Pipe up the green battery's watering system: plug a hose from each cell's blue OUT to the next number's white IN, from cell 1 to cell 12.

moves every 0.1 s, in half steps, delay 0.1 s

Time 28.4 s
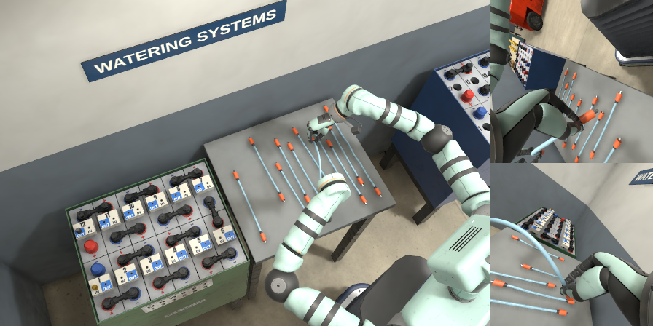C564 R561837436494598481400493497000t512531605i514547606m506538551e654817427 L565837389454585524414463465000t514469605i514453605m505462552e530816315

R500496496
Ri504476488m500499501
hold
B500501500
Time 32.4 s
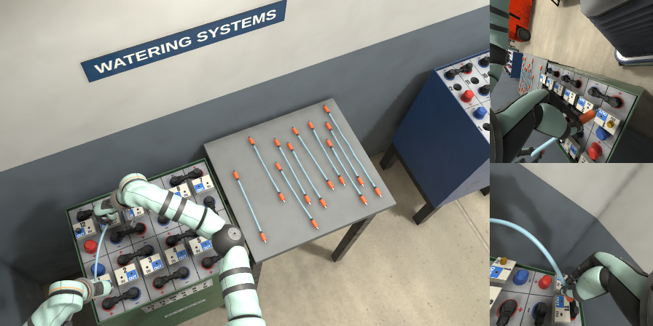C564 R403837365492598482401494509000t512531605i513547606m506537552e495817345 L401837318457585530410463475000t514469605i514453605m505462552e359815248

B502506500
hold
hold
hold
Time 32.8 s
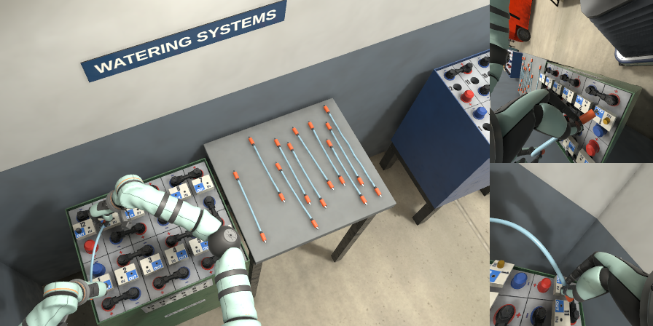C564 R401837364492598482401494509000t512531605i513547606m506537552e492817344 L399837317457585530410463475000t514469605i514453605m505462552e356815247

hold
hold
R501496494
R511498489494508501500 L501498490506504503500
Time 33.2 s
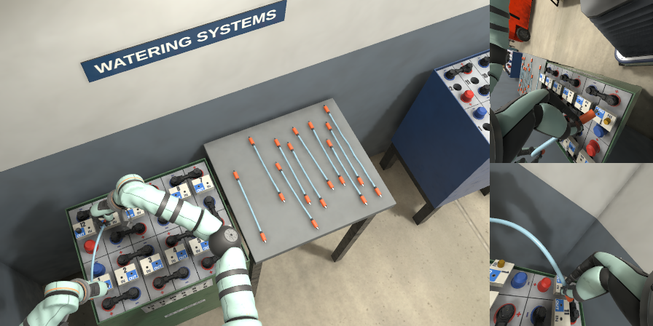C564 R401837364492598482401494509000t512531605i513547606m506537552e492817344 L399837317457585530410463475000t514469605i514453605m505462552e356815247

R524498482488516501500 L503498486513508507500
R532498475484522502500t504528487i505474486 L500500484519510508500
R536500472480526502500t505532484i507470483 L496502482523512510500
R533504471476526504500t506536480i508466479 L492504485525514510500
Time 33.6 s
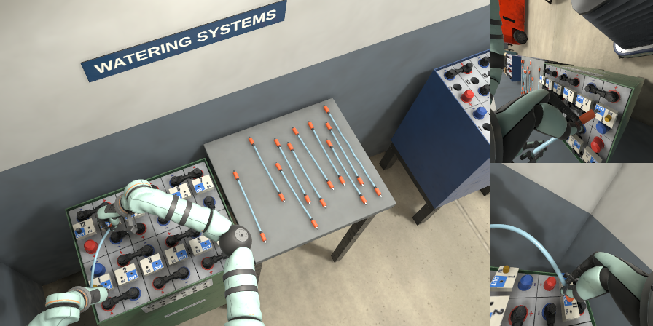C564 R406838360488596474403494523000t512531605i514547606m506537552e499818345 L399838315455579542411461477000t514469605i514453605m505462552e354818244

R529504471476528506500t506539476i508463475 L491506489525514508500
R528506473478528506500t506536480i508466479 L489506493524512504500
R526506473478528506500t507539476i509463475 L489508495524510502500
R522508474479528508500t508542472i510460470 L490508497524510502500
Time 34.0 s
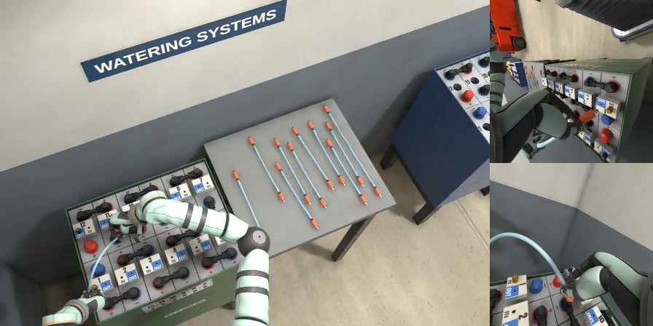C564 R413839354475589461412496547000t512531605i513547606m506537552e515821344 L397839314457565562410461478000t514469605i514453605m505462552e351830236

R520510474479528510500t506538477i508464476m500501500 L492508497524510502500
R517510472481528510500t504532484i506470483m500501499 L494512501524508498500e509562469
R515510468481528512500t504525489i505476488 L495512507524508496500e515564468
R511512469483526512500 L497512508524508496500e515558470
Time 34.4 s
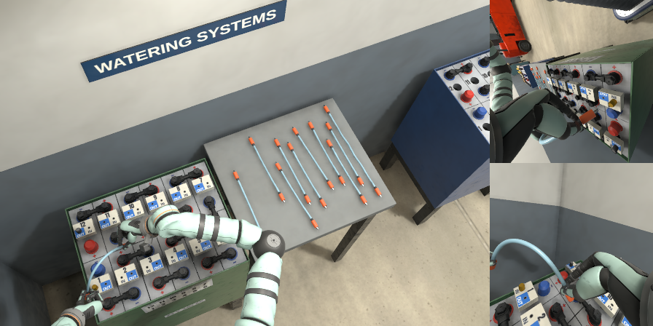C564 R417842348459579455425498566000t512531605i514547606m506538551e525823342 L395842316462553576408467478000t514469605i514453605m505462552e352843228

R507512469483526512500m500500501 L501512508522506494500e518554474
R503514470483526514500 L501512510519506492500
R499512472487524513500 L503512510519506490500
R497514472487522513500 L507514509517504490500
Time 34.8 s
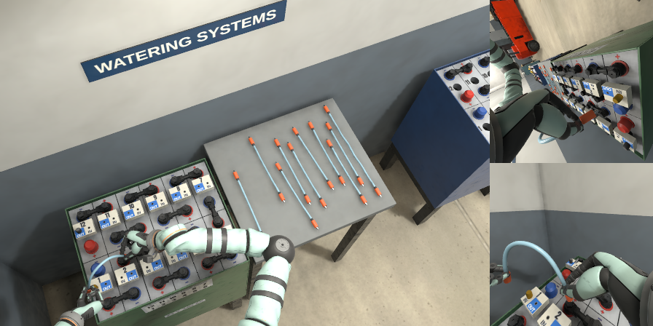C564 R417845342444570456437499578000t512531605i513547606m506538552e529825340 L395844318468544584406474478000t514469605i514453605m505462552e355851224

R495516472487524513500 L507516509515504489500
R495520472487526513500 L509518509515504487500
R493522473489526515500 L509520509517504486500
R492526475490528517500 L509526509515504485500
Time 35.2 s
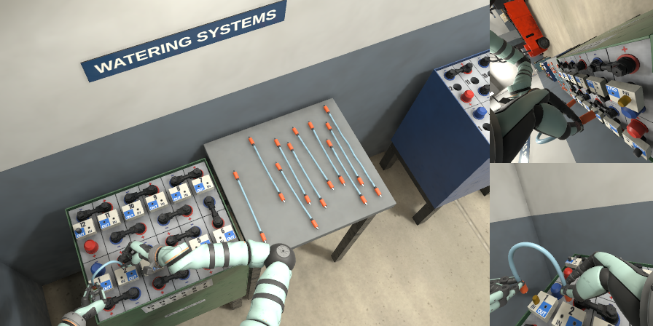C564 R416849337430560461453501588000t512531605i513547606m506538552e531835337 L397849321475537589403486478000t514469605i514453605m505462552e360859220

R490530479490528519500 L507530509512504483500
R492532485492524517500t504530485i506472484 L509532507511504485500
R495534488495518511500t505534482i507468481 L506532503507502489500e523524486
R497532492498510504500t506538478i508464477 L504530502503502494500e517518488
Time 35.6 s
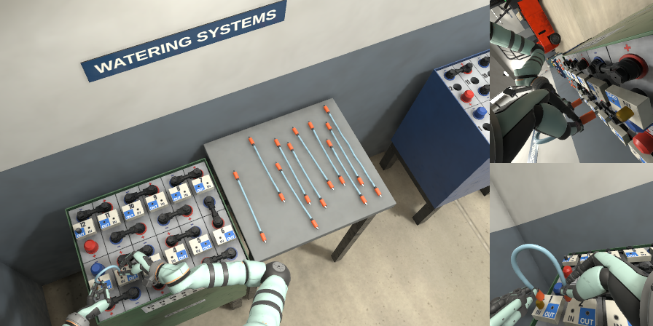C564 R414856334417548472470503595000t512531605i513547606m506538552e529853328 L399856323481531593402499480000t514469605i514453605m505462552e365867215

R500528496500504502500t505532483i507470482 L502526500e509510493
R502518500t504526488i505476488 L500520498
R502510500 L502508498
L502502498
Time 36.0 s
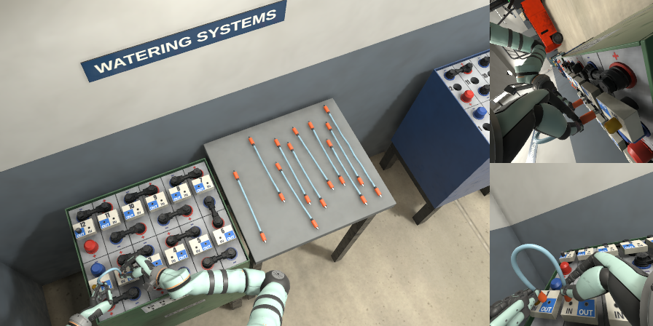C564 R414862334415546475473503596000t512531605i513547606m506538552e529860323 L399861324482531594402501481000t514469605i514453605m505462552e368870213

hold
hold
L500496498
hold
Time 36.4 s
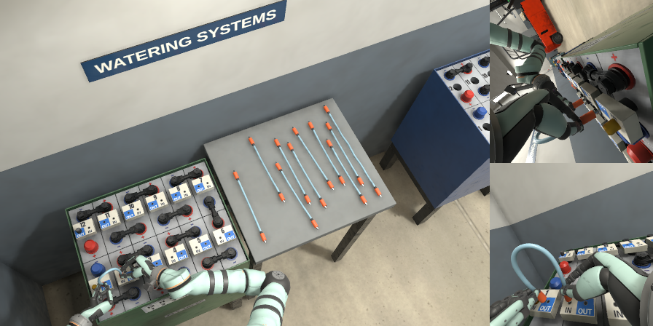C564 R414862334415547475473503596000t512531605i513547606m506538552e529860323 L399862324482531594402501481000t514469605i514453605m505462552e368870213

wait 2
R498496498
hold
R500498498
hold
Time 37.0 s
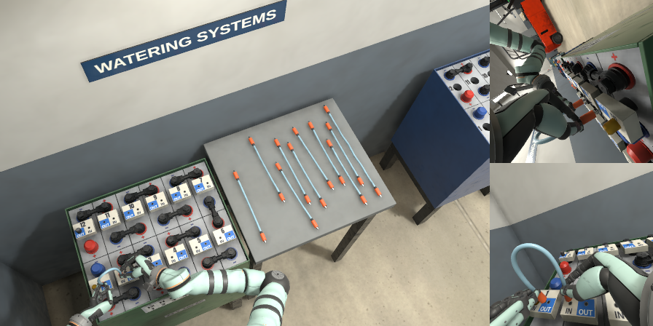C564 R413862334415547475473503596000t512531605i513547606m506538552e529860323 L399862324482531593402501481000t514469605i514453605m505462552e368870213

hold
R496498498 L500498502
R494502499 L499500506
R496504498 L498502504
R498506498 L500506500
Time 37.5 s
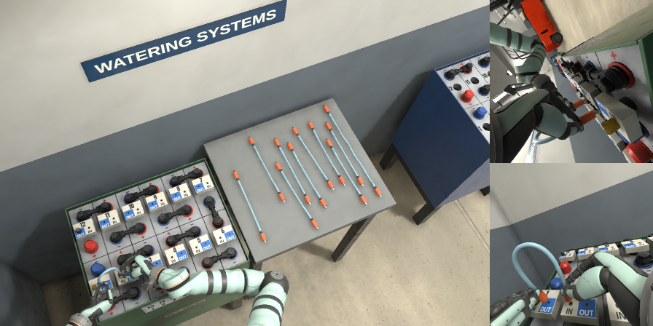C564 R412863334415547475473503596000t512531605i513547606m506538552e528860323 L399862325482531593402501481000t514469605i514453605m505462552e368870214

R500508498 L500508498
R500508498 L500508498
R500504498
Rt504528487i505474486 L500502500
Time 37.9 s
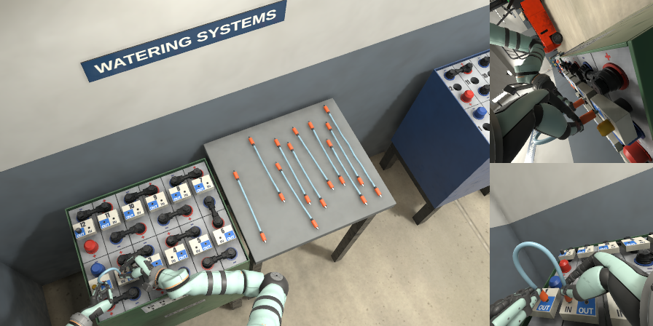C564 R412865334415546475473503596000t512531605i513547606m506538552e528861322 L399864325482531594402501481000t514469605i514453605m505462552e368870213

R498502496t505532484i507470483 L500502502
R496502496t506536480i508466479 L501500506t502472486i505526486m500500501
R496504498t506540475i508463474 L499502508t503468483i506530482
R496506498t508543471i510460469 L499504508t504464479i507533478
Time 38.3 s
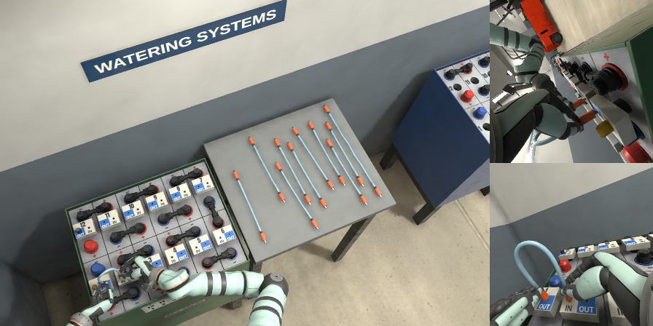C564 R412865334415546475473503596000t512531605i513547606m506538552e527862322 L399864326482531594402501481000t514469605i514453605m505462552e368870214

R496506496t508546467i511458465 L498506504t505461475i508536474
R498506498 L498506502t506458471i510539470
R498506500 Lt506457469i510540468
Lt507457469
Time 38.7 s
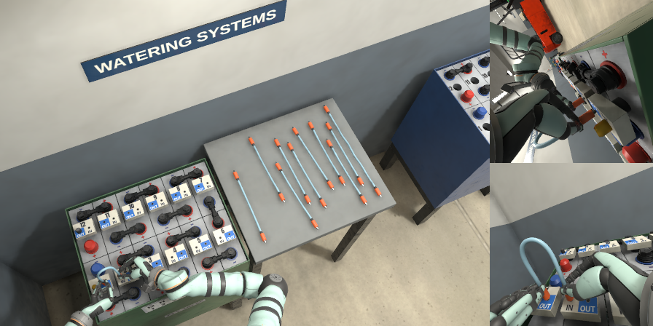C564 R412865334415546475473503596000t512532605i514548606m506538552e527862322 L398865326482530594402501481000t514469604i513453605m505462553e368870214

hold
hold
R498510496 L498512502i511541467
R497514494 L498516504
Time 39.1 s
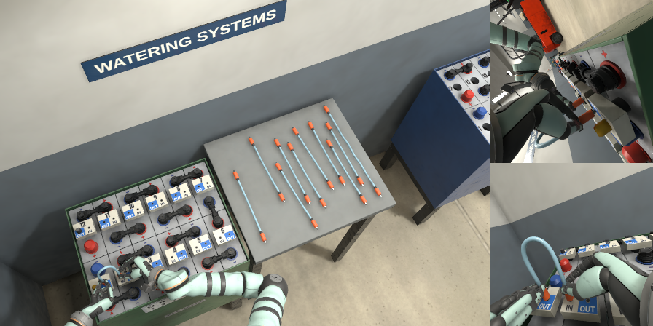C564 R412865334415546475473503596000t512533605i514548606m506538552e527862322 L398865326482530594402501481000t514468604i513453605m505462553e368870214

R499512494 L498514502t507457469
hold
hold
R496510502
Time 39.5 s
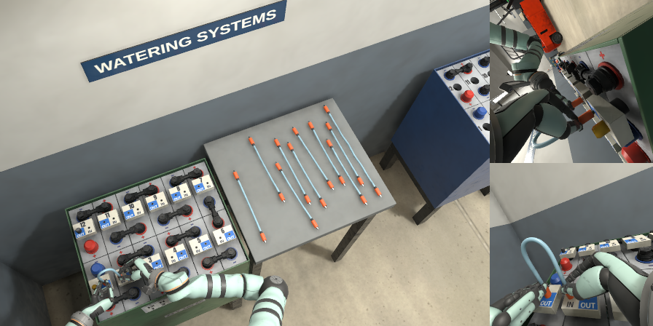C564 R412866332415546475473502596000t512533605i514548606m506538552e527863321 L398866326482530594402501481000t514468604i513452605m505462553e368870214

L496512504
R496514500 L496514504
R496516500 L496516504
R498516502 L496516504
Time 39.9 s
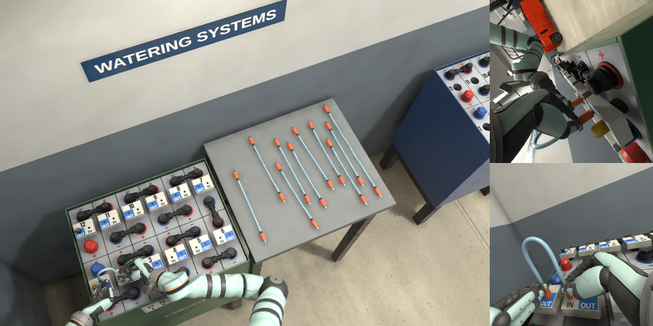C564 R412866333415546475473502596000t512533605i514548606m506538552e527863321 L398866326482530594402501481000t514468604i513452605m505462553e368870214

hold
R496510500 Lt506458470i510541468
Lt505461475i509538473
Lt505464478i508536476
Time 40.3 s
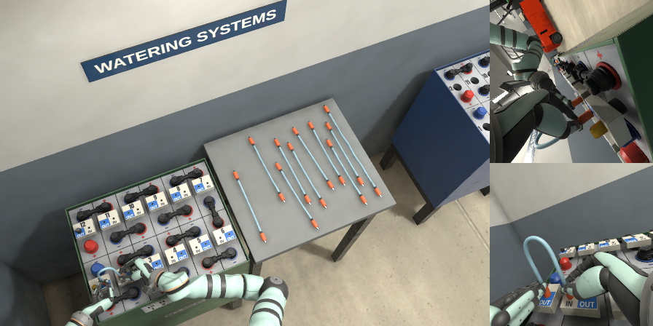C564 R412867333415546475473502596000t512533605i514548606m506538552e527863320 L398866327482530594402501481000t514468604i513452605m505462553e368870214

Lt505463477i509536475
R498506498 L498506502t505462476i509537474
R500502498 L498502500t505461475i509538473
R500498496e500494504 L500498500t505460474
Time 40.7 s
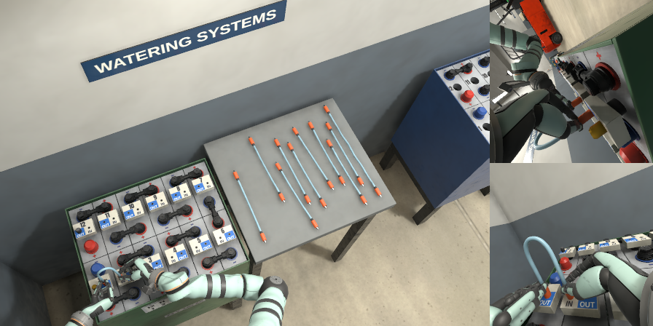C564 R412867333415546475473503596000t512534605i514549606m506538552e527863320 L398867327482530594402501481000t514468604i513453605m505462553e368870214

R500494496 L500496498t506460473i510539471
R502494496 L502494498t506459472
R502494496 L502494498t506459471i510540469
Rt507539474i510459472 Lt506458470
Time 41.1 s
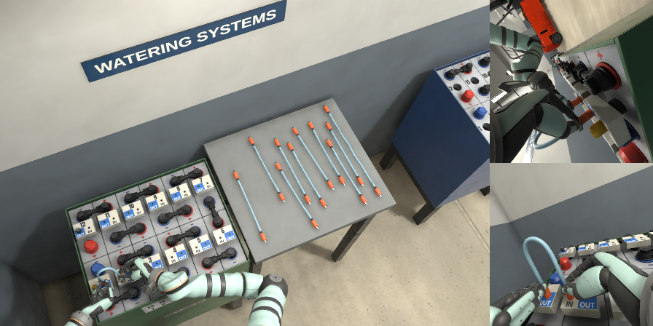C564 R412866333415547475473503596000t512534605i513549606m506538552e527862321 L398866327482531593402501481000t514468604i513453605m505462553e368870214

Rt507537476i509461474 Li510541467
Rt508540472i510458469 L502494498500500500500t507457469
Rt509543468i512456465
hold
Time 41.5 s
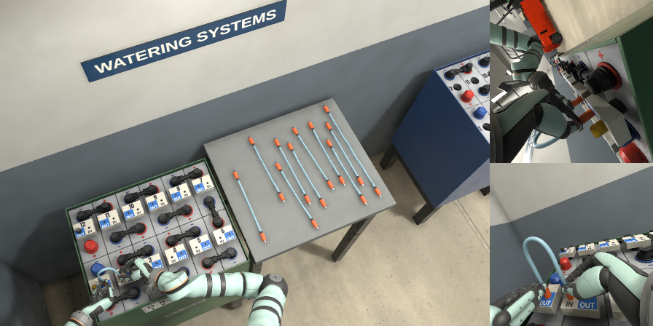C564 R412866333415547475473503596000t512534605i513549606m506538552e528862321 L398866327482531593402501481000t514468604i514452605m505462553e368870214

L502496496
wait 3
Ri511457467
R502494498t507537476i509461473m500500501 L502494498t505463477i508536475m500501501
R506486501t503517491i504479490m500499503 L503490492t501482492i503518491m500501503
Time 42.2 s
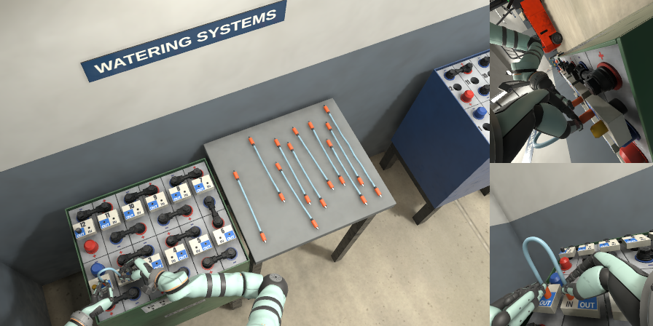C564 R412866333415547475473503596000t512534605i513549606m506538552e528862321 L398866326482531593402501481000t514468604i514452605m505462553e368870214

R514476503t501498499i500499498m500497507 L506480483t499501499i500500499m500500505
R523454506t501493500i500503499m499499505 L515464472t499505500i499496500m500501508
R533432511502500500500t503494500i500504499 L527450465500500500500t497506500i498494500
R532422515508496497500i499505501m500500502 L537446466492504501500i498495501
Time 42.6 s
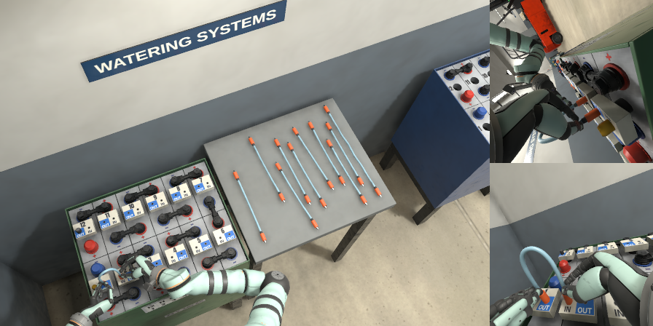C564 R414862334415547475473503596000t512532604i514547604m506536558e530859323 L399862324482531593402501481000t514469604i514453605m505463558e368870213

R524416522513492493500m500500502 L542442474484510502500t499502500i499498500
R517414527519488490500t500500501e517400549 L543440484476514500500e469452555
R512412525523484488500m500500502e516392545 L543440488470516501500e467436570
R512414521525482488500t500501500 L545442488468516501500
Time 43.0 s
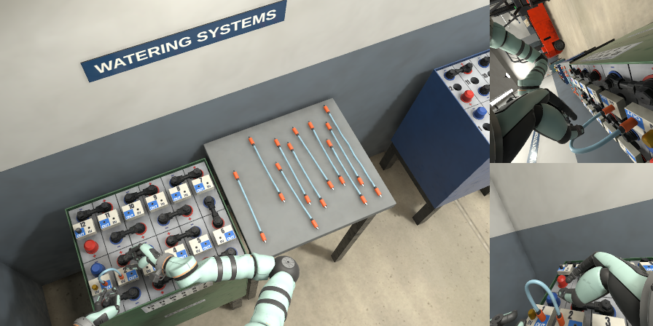C564 R420844339419553475468495595006t513526604i513552605m505537560e535842332 L409850318488541590401498487005t512473604i513448605m505464562e363863219

R512418519527482487500m500500502 L547442489470516501500
R508422517527482487500 L547444491470518501500
R506426518525482488500 L544448496468518501500
R504430518525482488500 L544452498468518501500
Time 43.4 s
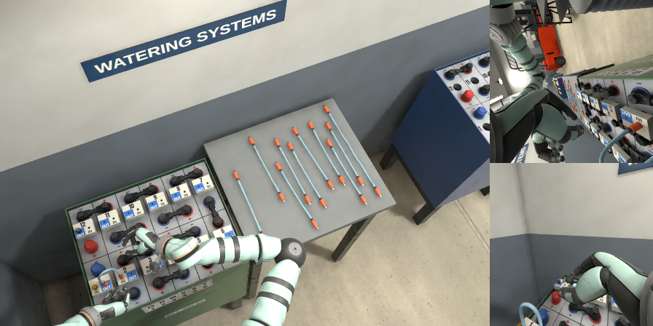C564 R423827344428565476454481587005t513527605i513552605m505536562e537821338 L419839316498561579400496500005t512473604i513448605m505464562e357845235

R502432518527482487500 L544454500468518501500
R500434516527482485500 L544456500470518501500
R500438516527482485500 L544458500470516501500
R500442516527482487500 L544462502470516501500
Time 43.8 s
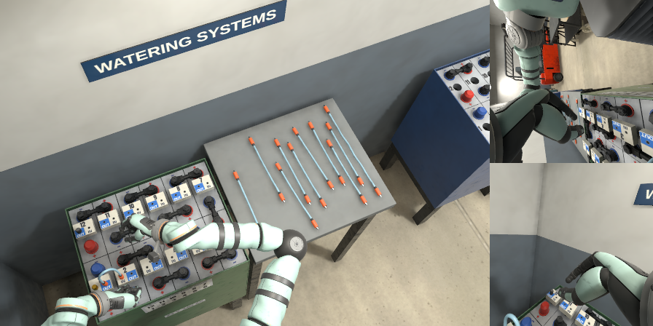C564 R423813349439577481440471575005t513527604i513552605m505537562e535809339 L429830316506579561401496515005t512473604i513448605m505464562e359826248

R499448514525484488500 L542466502470518501500
R499454514525484488500 L544468502470518501500
R497460514525482488500 L545472504470516501500
R497470512523486490500 L538478502474514501500
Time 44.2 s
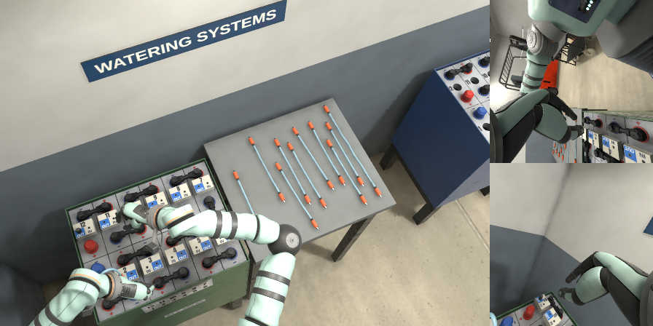C564 R424801354450586491427464557005t513527604i513552605m505537562e529803341 L441822316512592537404501530005t512473604i513448605m505464562e372809261

R499482508517490492500 L528488501482510502500
R498492502510494497500 L516494498490504501500
L504496496
hold
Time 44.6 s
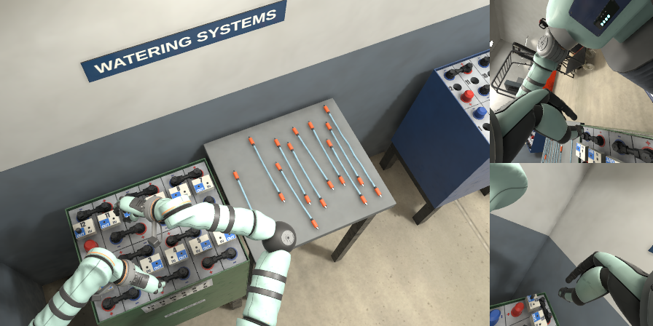C564 R424798356454589497421461548005t513527604i513552605m505537562e527802342 L446820317513596524406504535005t512473604i513448605m505464562e377806265

hold
R500496496
hold
B500498500
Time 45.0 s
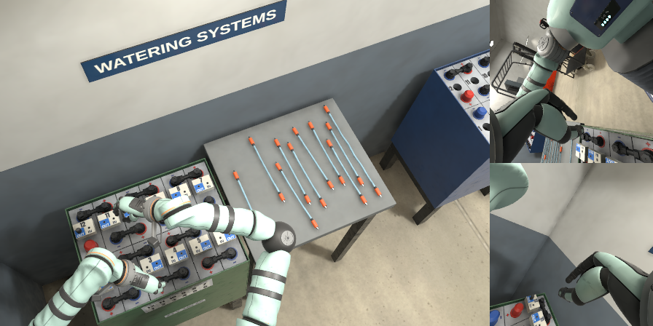C564 R423798356454589497421461548005t513527604i513552605m505537562e527802342 L446820317514596524406504535005t512473604i513448605m505464562e377806264

B499492500
B497484500
R506498501500500500500 B496475501
B495467501
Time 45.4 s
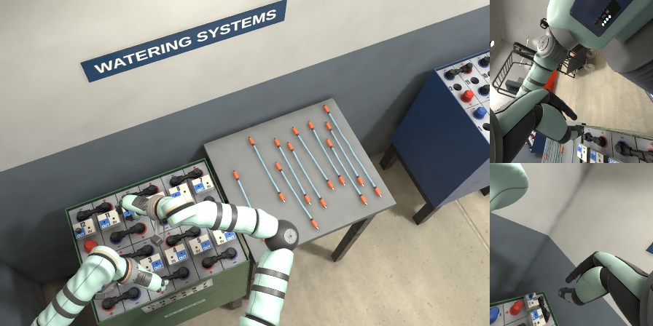C564 R426798358455589497421462548005t513527604i513552605m505537562e531802343 L449820318514596525406505535005t512473604i513448605m505464562e380806266

R510498503 B494459501
B493452501
B493447501
B492442501
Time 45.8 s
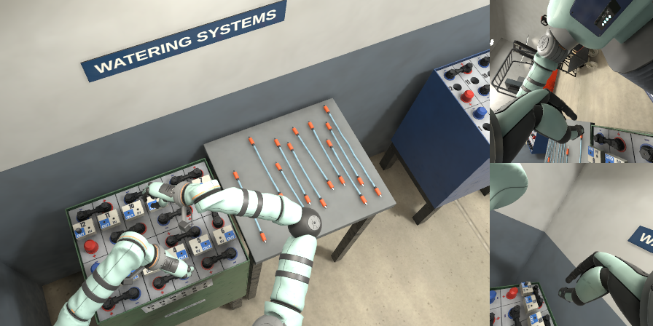C564 R444798368455589497421461548005t513527604i513552605m505537562e546802352 L466820328514596525406504535005t512473604i513448605m505464562e396806275

B491438501
B490435501
B490433501
B490432502
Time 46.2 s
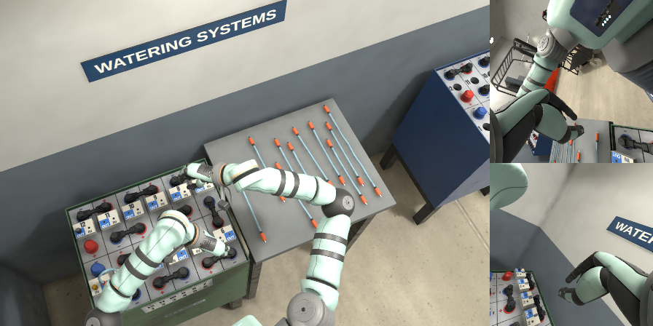C564 R468798382454589496421461548005t513527604i513552605m505537562e569802366 L491820342513596525406504534005t512473604i513448605m505464562e419806288

B490432502
B491434501
B491437501
B491440501
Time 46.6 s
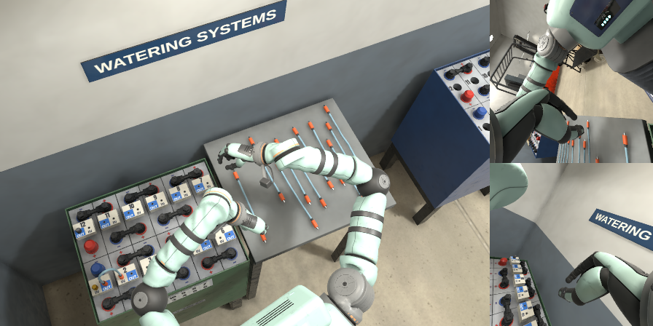C564 R496798399454589496421461547005t513527604i513552605m505537562e600802385 L519820360513596525406504534005t512473604i513448605m505464562e451806306

B492445501
B493451501
B494457501
B495464501
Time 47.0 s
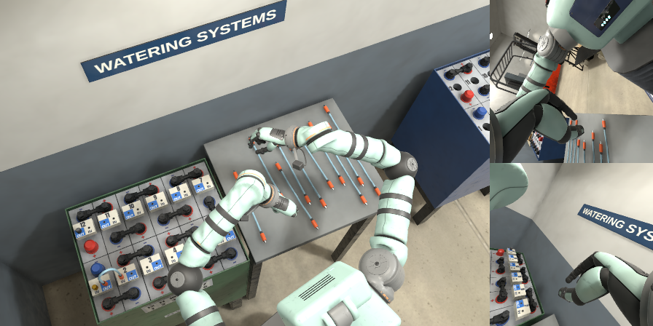C564 R514798409454589496421461547005t513527604i513552605m505537562e615802395 L537820370513596525406504533005t512473604i513448605m505464562e466806315

R495496494 B496472501
B497481500
B498489500
hold
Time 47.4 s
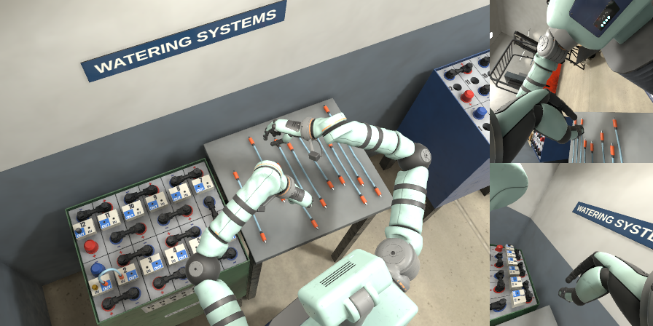C564 R523798415454589496421461547005t513527604i513552605m505537562e626802402 L546820376513596525406504533005t512473604i513448605m505464562e477806321

hold
hold
hold
hold
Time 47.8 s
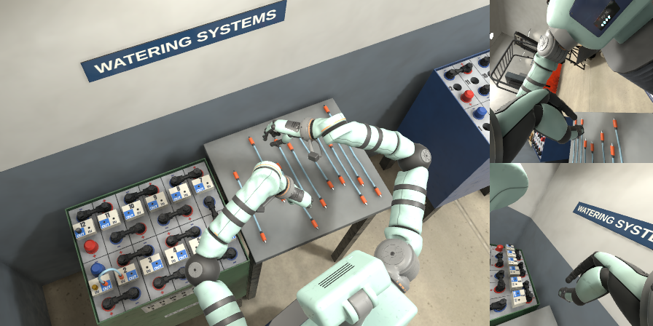C564 R522798414455589496420462547005t513527604i513552605m505537562e627802402 L545820375513596525406505533005t512473604i513448605m505464562e478806322

hold
hold
hold
R504502498506494497500 L502500502494496499500
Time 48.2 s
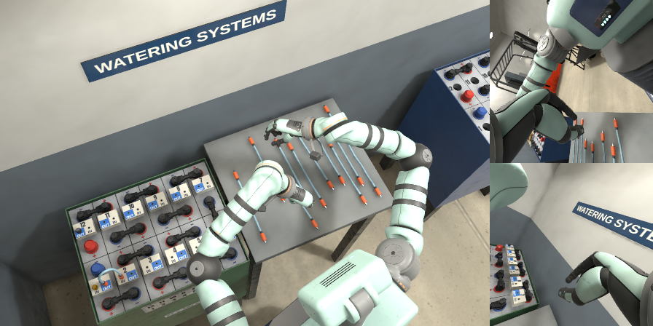C564 R523798414454589496421461547005t513527604i513552605m505537562e627802402 L546820375513596525406504533005t512473604i513448605m505464562e478806322

R512508503514486495500 L507506511488490499500
R521524508519482492500 L512516517484482498500
R523540508521478490500 L514526519480478496500
R521554506523476490500 L512536519480476496500
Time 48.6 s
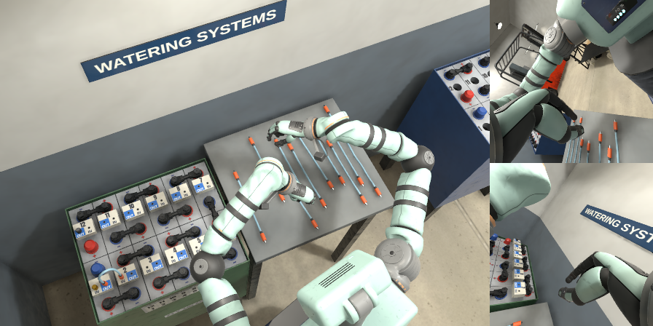C564 R526803416459591501414461534005t513527604i513552605m505537562e630804401 L548823378513598516403509523005t512473604i513448605m505464562e481806323

R519566506523474488500 L510542517480472496500
R518572504523474488500 L509546515480472498500
R517578504523474490500 L509550515480472498500
R517584506523476490500 L511556513482470498500
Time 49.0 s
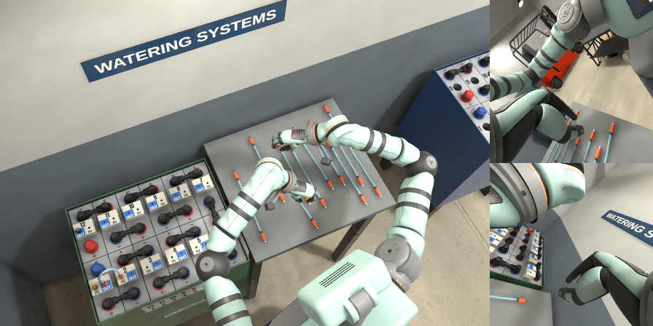C564 R531821419466593511407465506005t513527604i513552605m505537562e635813399 L551835383514599500401514498005t512473604i513448605m505464562e485812325

R519590506523476488500 L513558513482470498500
R517590504523474488500 L513560513482472500500
R517592506523474488500 L513564511482472502500
R517596506523474488500 L513566511482470502500
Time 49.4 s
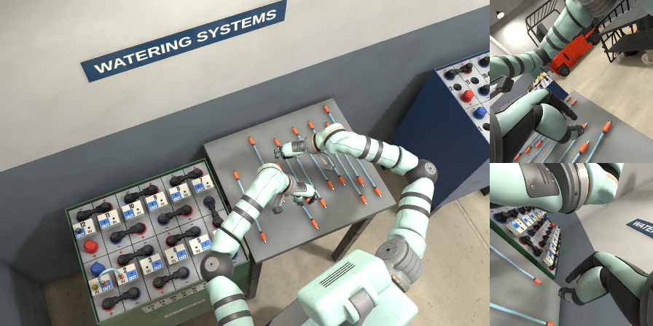C564 R535839421470593520405473485005t513527604i513552605m505537562e637820398 L554848386515598490403512477005t512473604i513448605m505464562e487817325

R515596507523476488500 L517566508482472502500
R515594509523476488500 L517566506480474504500
R515590509521476488500 L519566506482476504500
R515578509519480490500 L518558504486484503500e537514508
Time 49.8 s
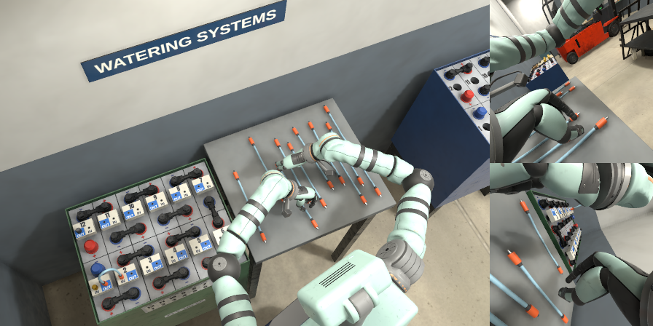C564 R539861424473591530408485464005t513527604i513552605m505537562e638831395 L557863388516596478410505456005t512473604i513448605m505464562e491823326

R511560509515486492500 L518546502488492505500e539502510
R507540505511490493500 L514532501490496505500e537500510
R506524503508494495500 L510520497494500503500e531500507
R502510502504498498500 L506510497e520496504
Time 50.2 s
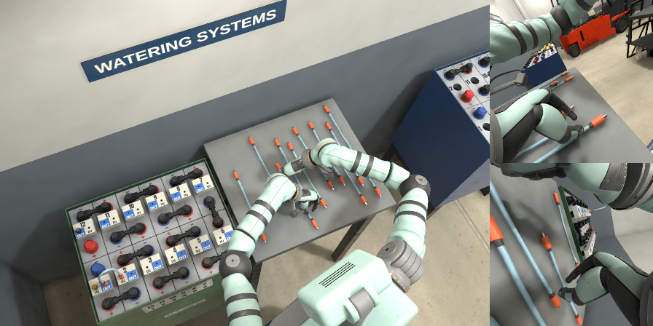C564 R541874426475589537412494453005t513527604i513552605m505537562e638837393 L561873389515594470413498451005t512473604i513448605m505464562e499825328

R500502500 L504502498500500502500e514494503
R500498498 L502498496e508498503
hold
hold
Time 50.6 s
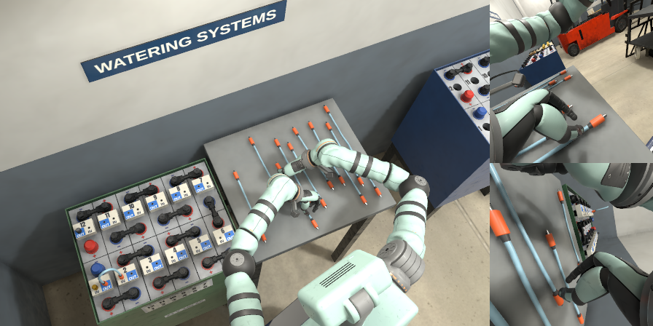C564 R541875427475589538412495453005t513527604i513552605m505537562e637838393 L562875389514594469413497451005t512473604i513448605m505464562e501824328

hold
R493514509502498500500 L505516485502502500500e498504498
R486530519 L510532475e492506497
R487528513 L506530481502502502500e498506498
R494520505 L501522490504502502500e504506500
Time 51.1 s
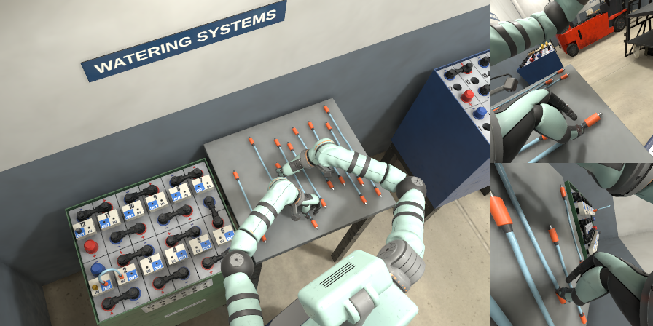C564 R540879429475589538412496452005t513527604i513552605m505537562e635841393 L563879387514594470412498452005t512473604i513448605m505464562e500825328

R498514500502498500500 L501514494e506504499
R500508498 L500508496e506500501
R500504496500500500500
R500502498 Lt501496499i501503499
